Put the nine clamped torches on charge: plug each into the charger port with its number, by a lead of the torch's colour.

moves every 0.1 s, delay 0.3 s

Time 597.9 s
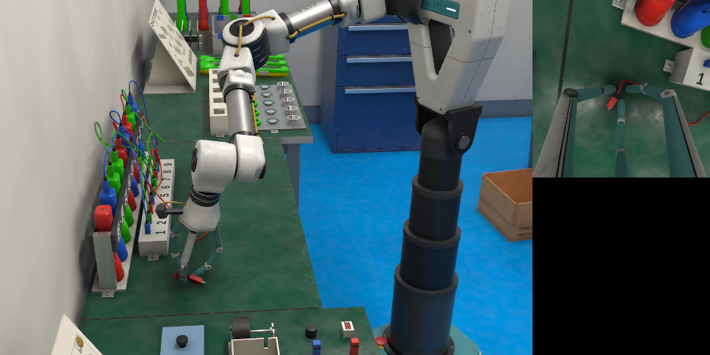C527 R460710551477597509521496598028t500479700i517510700m482510700e492606629

R503488499
R504480499
R505474498
R505471498
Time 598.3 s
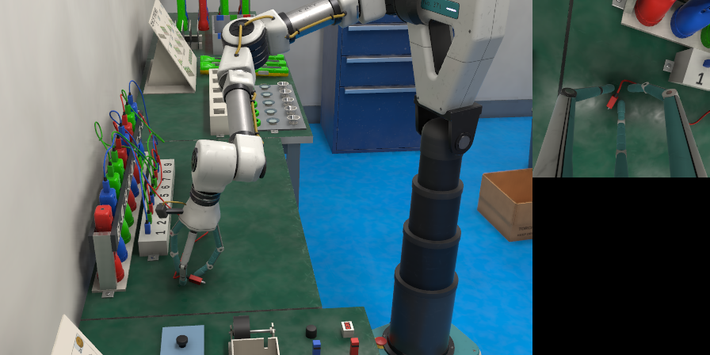C527 R461709551477597509521496598030t500478700i518511700m482511700e492606630

R505471498
R505477499
R503485499
hold
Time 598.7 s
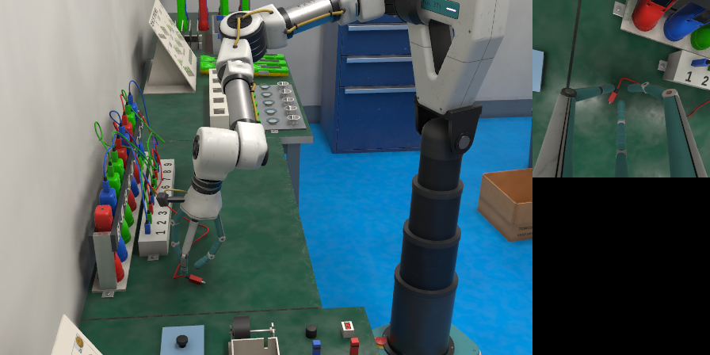C527 R462701551477597509521496598030t500478700i518511700m482511700e491602631

hold
hold
R505503499500496500500t500501500
R510507498499492500500
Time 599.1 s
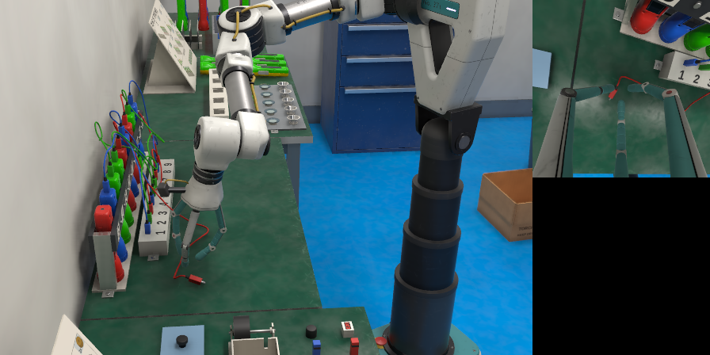C527 R462698551477597509521496598030t500478700i518511700m482511700e490600631

R514510498499489500500
R515510498499489500500
R511507498499492500500
R507504499
hold
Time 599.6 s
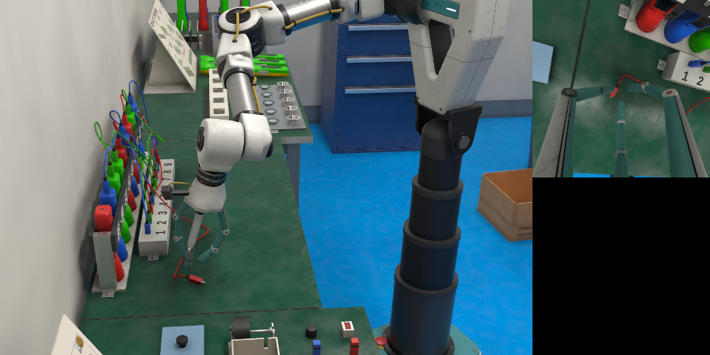C527 R465700550476597506513497599029t500479700i518511700m482511700e490601633

R502500500500499500500
R501499500
hold
R500500499
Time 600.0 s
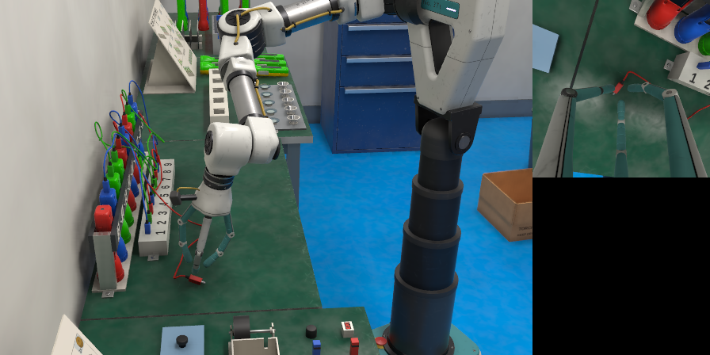C527 R467702550476597505507497600029t500479700i518511700m482511700e490602633

R496507500499499497500
R493515501499498494500
R493519501499498494500
R495519501
R498515500
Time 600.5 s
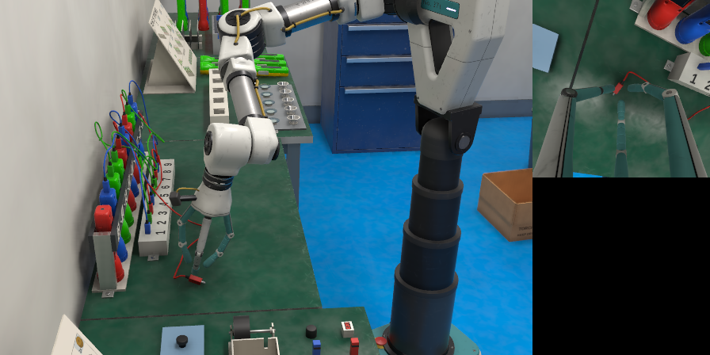C527 R466703549477597504507497600029t500479700i518511700m482511700e490603633

R499511500
hold
R500504500t500503500i497498500m503498500
Rt500506500i495497500m505497500
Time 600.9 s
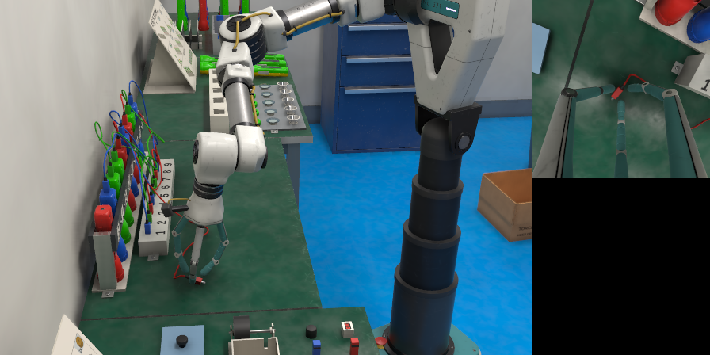C527 R464709550482598503505498600029t500479700i518511700m482511700e491606633

Ri495497500m505497500
Rt500506500i495497500m505497500
Rt500506500i495497500m505497500
Rt500501500i495497500m501499500
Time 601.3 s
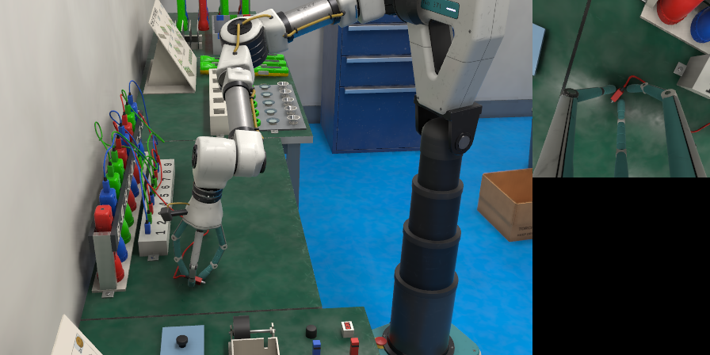C527 R464710550482598503505498600020t500484700i514508700m486508700e491607633

Ri494496499
Rt500505498i496497498m505496498
Rt500509497i496497497m508495497
Rt500508498i497498498
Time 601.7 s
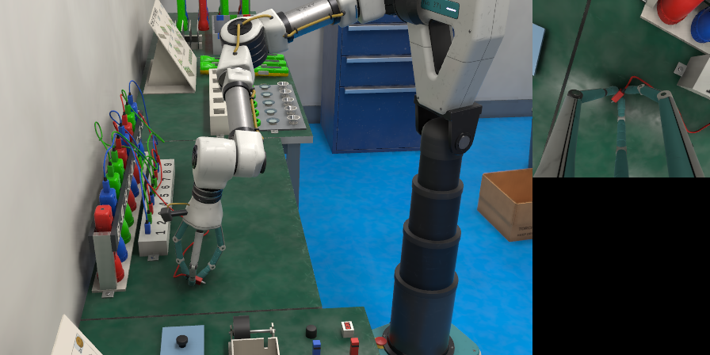C527 R464710550482598503505498600014t500486700i510506701m488507700e491607633

Ri497497499m505495498
Ri495496499m506495498
Ri495496498
hold
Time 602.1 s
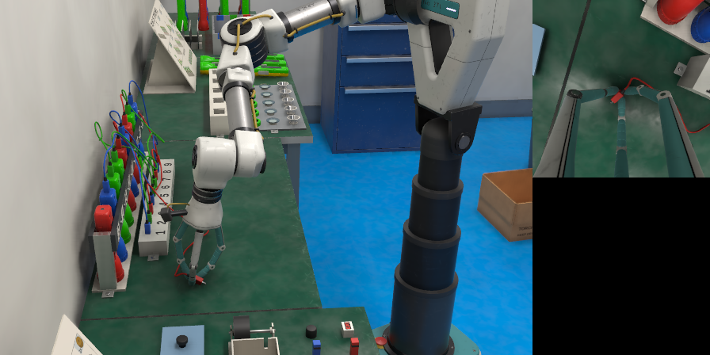C527 R464711550482598503505498600011t500488700i509506699m490507700e491607633

hold
R500499500499505495500
R499500500498510490500
R497502501496514486500
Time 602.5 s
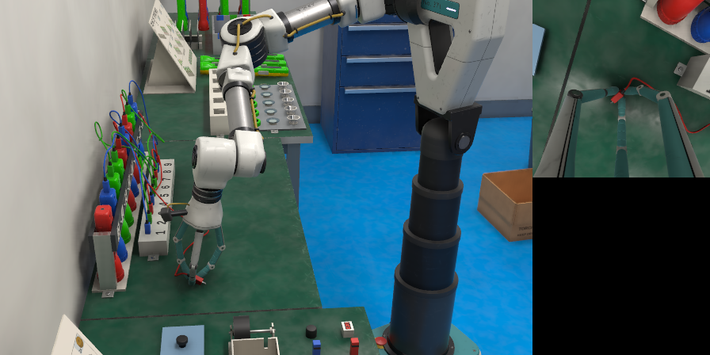C527 R464710550482598503505498600010t500488700i508506699m490507700e491607633

R497502500496514485500
R498502500497510489500
R500502500
hold
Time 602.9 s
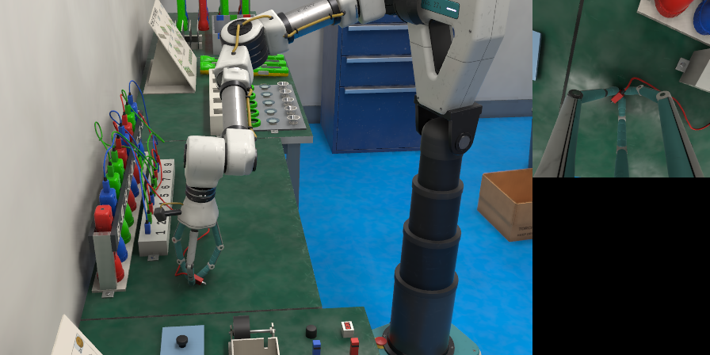C527 R464711550492600502515499599010t500488700i509506699m490508700e492608633

R502502500500501499500
hold
hold
hold
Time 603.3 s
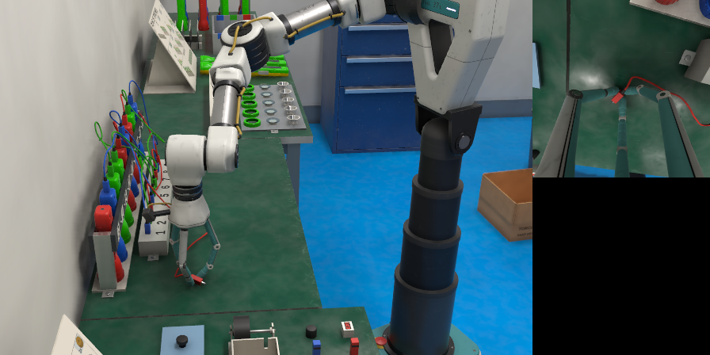C527 R464711550500600500522500598010t500489700i509506699m491508700e492608633

R502501499t500507498i492495497m507493497
R502500499t500515494i483490492m516487492
Rt500523490i473484486m527481486
Rt500525489i471483484m529480484
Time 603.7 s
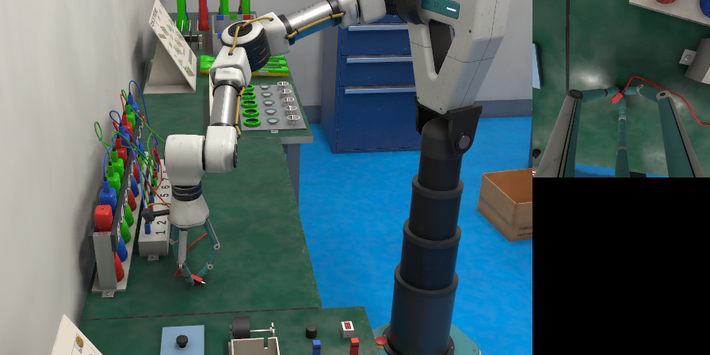C527 R464711550500600500522500598010t500489700i509505699m491508700e492609632

hold
Rt500519492i478489488m521482487
Ri478489489
Rt500496502i504505504m493497503
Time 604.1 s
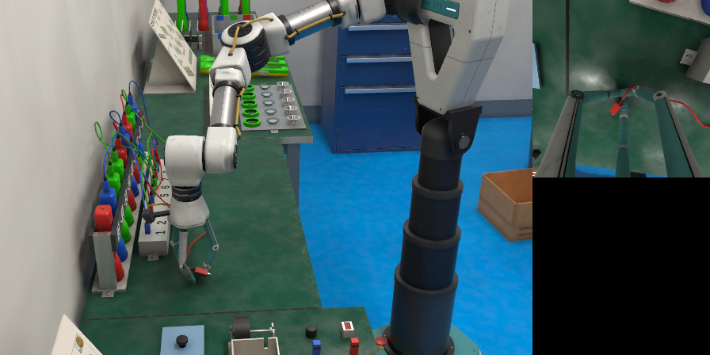C527 R464712550501600500522500598000t500495697i501499695m500507696e492609632

Rt500493502i509508504m488501503
Rt500489501i514510503m484503502
Rt500488501i513509501m486505501
Rt500490501i510506501m489505501
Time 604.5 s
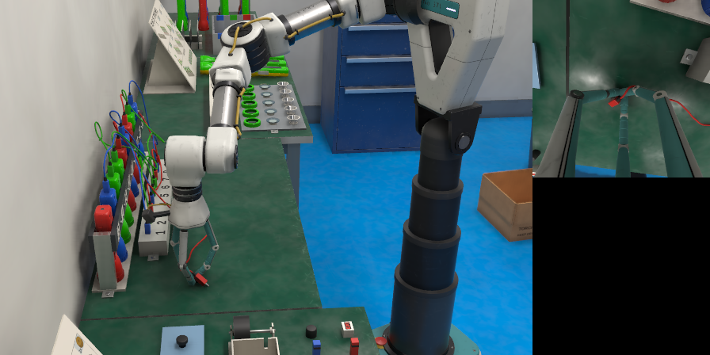C527 R464712550500600500522500598003t500490699i506502698m495506699e492609632

Rt500493501i507504501m492503501
Ri504503500
R501499500t500497500i503502500
R501495500t500500499i499500500m500500499
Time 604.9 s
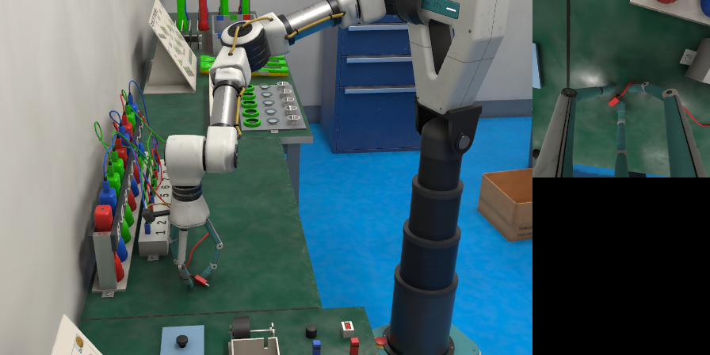C527 R464711550500600500522500598032t500478700i519511699m480511699e492609632

R502490500500500501500t500509498i489493497m510494497e497492502
R508480498501498504500t500518495i478487493m521488493
R514473497502496508500t500523492i472484488m529484488
R519473496503495511500t500492503i510506504m491506504
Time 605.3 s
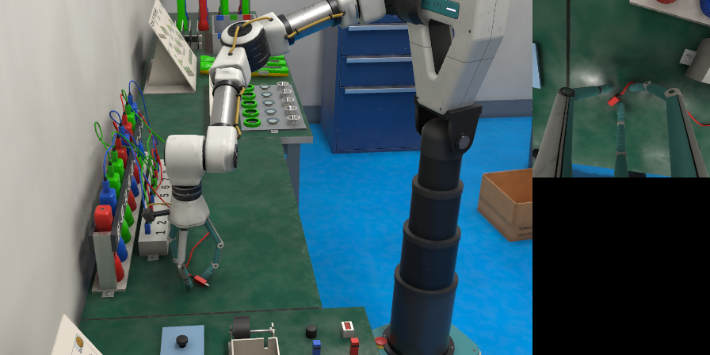C527 R464711550500600500522500598028t500479699i517510699m482510698e492608633

R520478496503494512500t500487504i517509506
R515486497t500486504i519510506m486507505
R509492498t500497501i505503501
Rt500502500i498499500m499500500
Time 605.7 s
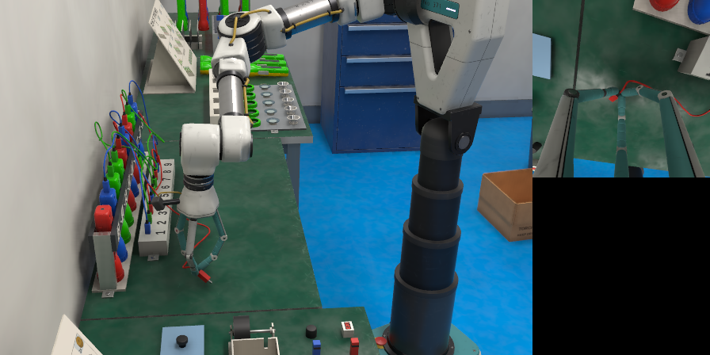C527 R468703549490599502517499598024t500480699i515509699m485509699e490603634

R502498499500500501500t500503499i496498499
hold
hold
hold
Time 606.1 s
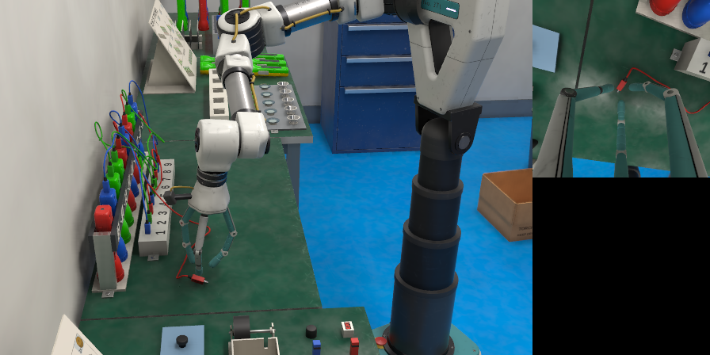C527 R469701549486599503515499599031t500478700i519511700m481511700e490601634

R498504498507501500500t500502500i498499500m502499500
R496508497514501499500t500504499i494496498m506497498
R494512495519502498500t500502500i499499500m502499500
R494513494520502498500
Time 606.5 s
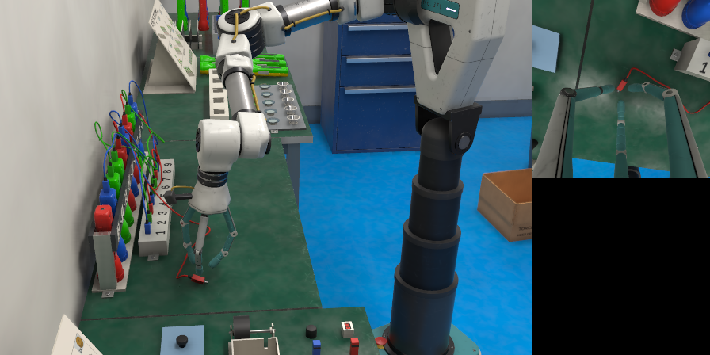C527 R469701549486599504516498599029t500479699i518511700m482511700e490602633

R496513497515502499500
R498514501
R499512504
R499509504
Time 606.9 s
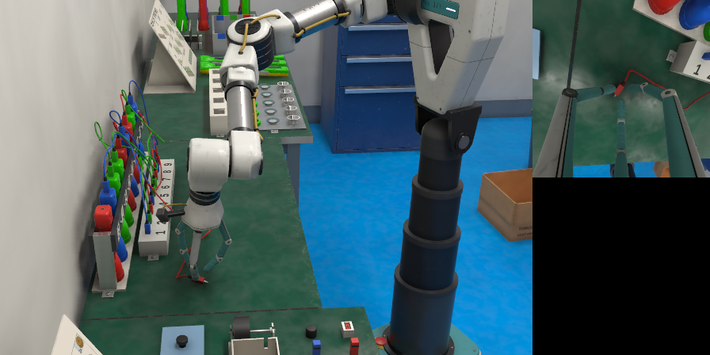C527 R467706548489596524517478596025t500481699i517509700m484510700e498604615

R500506502
Rt500502500i497499500m503498500
Rt500505500i495497500m505497500
Rm505497500
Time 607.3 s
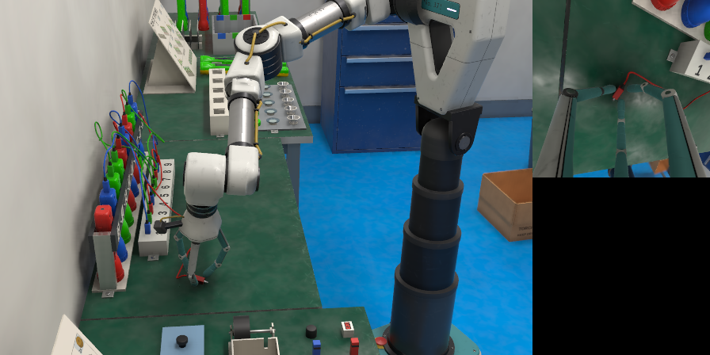C527 R466709550489596527518475595025t500481699i517509700m484510700e500607613

Rt500505500i495497500m505497500
Rt500499500i495497500m501499500
Rt500502500i497498499m503498499
Rt500505498i495497497m506496497
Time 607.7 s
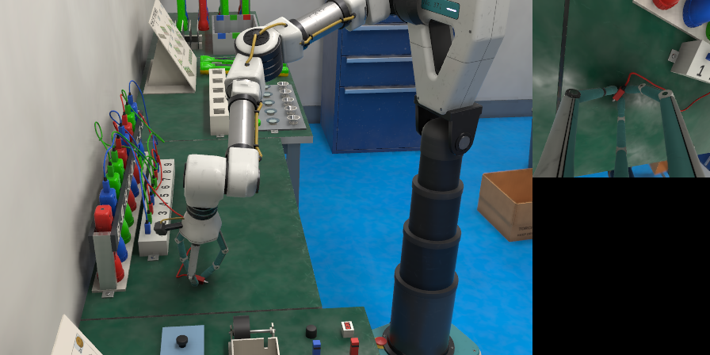C527 R466710550489596527518475595016t500485700i512507700m488507700e500607613

Rt500506498i497498498
Rt500506498i496497498
Ri496496499m503496499
hold
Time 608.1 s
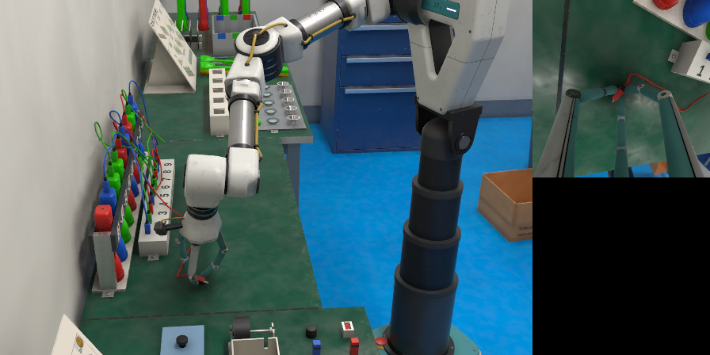C527 R466710550489596527518475595012t500486699i510507699m491506699e500607613

hold
Rt500509497i492493496m508493496
Rt500514495i487489493m513490494
Rm513490494
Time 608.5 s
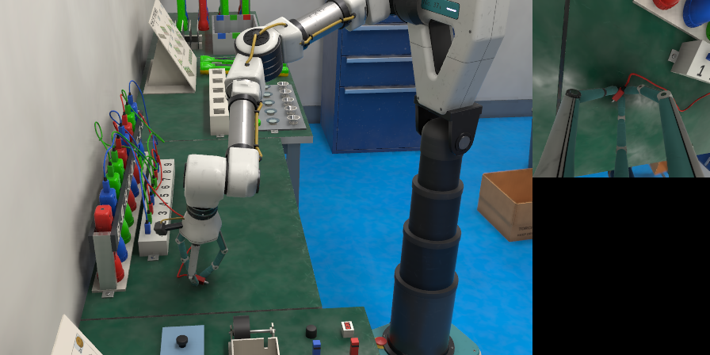C527 R466710550489596527518475595012t500486699i510507700m491506699e500607613

hold
Rt500513496i489489495m510490496
hold
hold
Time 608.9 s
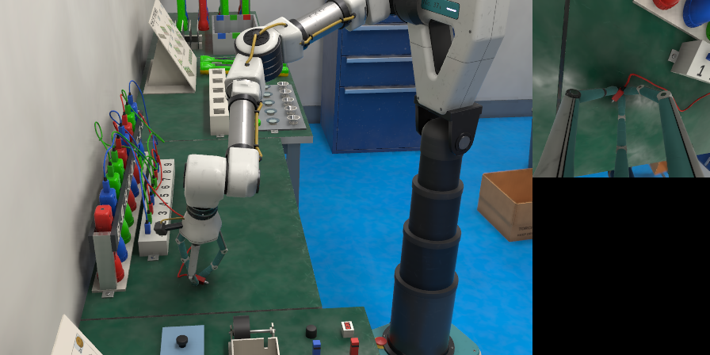C527 R466710550489596527518475595009t500486699i508506698m493505698e500607613

Rt500521492i481484490m517485491
Rt500526489i475480486m523481487
Rt500527489
Rt500526490i476480486m522481487
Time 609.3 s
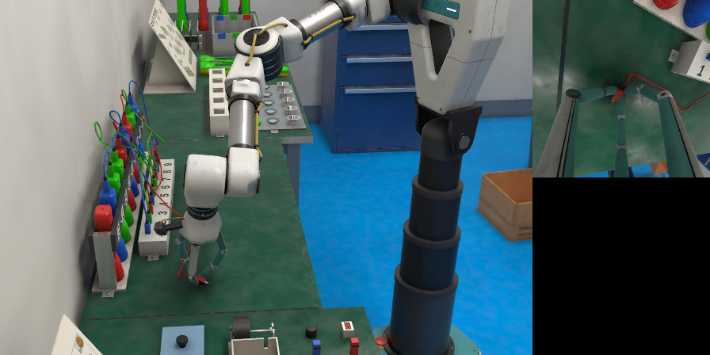C527 R466710550489596527518475595008t500486699i508505699m494505699e500607613

Ri476479486m520480487
hold
hold
R501487500i477479486m519480488
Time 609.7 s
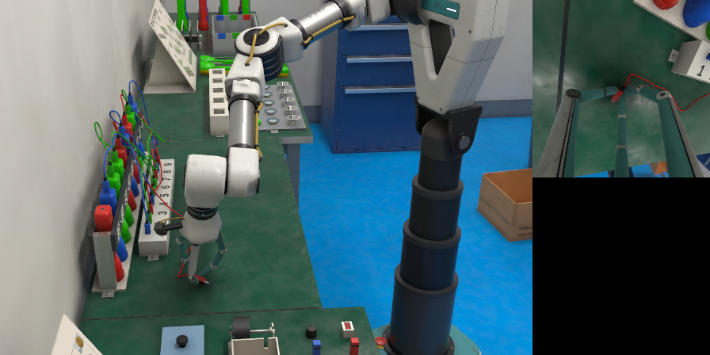C527 R466710550489596527518475595007t500486699i507505698m495505698e500607613

R500474501
R498456501t500526489i478478486e488474508
R495445502500499500500e486467509
R489434502500498500500
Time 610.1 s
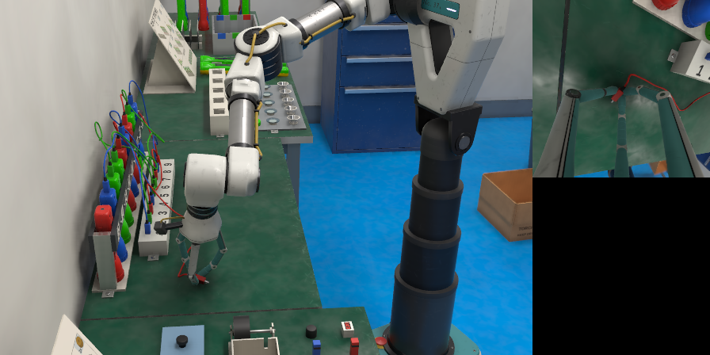C527 R466707549488596527518476595007t500486699i507505698m495505698e499606614

R485430503501497501500i479479487m518480489
R479429503501495507500
R475432503501493516500
R471438504500492526500
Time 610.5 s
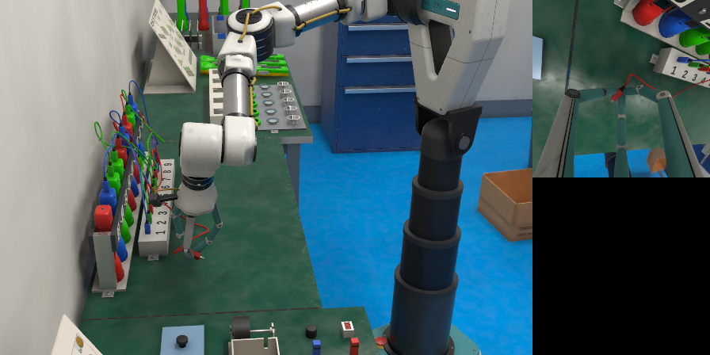C527 R463689550488596526516476596007t500486699i507504698m495504698e494594618

R468445504500491534500i479478487m517480489e492466514
R463455505501490539500e495473512
R459465504502490542500
R456476503502490543500t500527489i480478488m516480490
